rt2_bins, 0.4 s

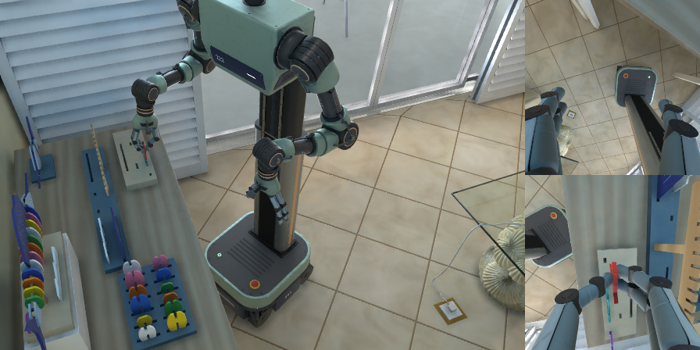R 331 -283 176, 20 2 -98, 89 -43 17, 1, tips 0 -7 144, 12 11 146, -12 11 147. L 260 258 220, 0 0 -100, 0 -100 0, 126, tips 0 75 145, 12 -74 147, -12 -74 147. Base. Camera 1010 894 1375, -53 -46 -72, -68 73 3

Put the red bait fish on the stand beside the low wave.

0 127 126 73 129 152 128 255 128 128 128 128 128 128 128 128 128 128 129 128 128 128 128 0 128 128 128 128 128 128 128 128 128 128 128 128
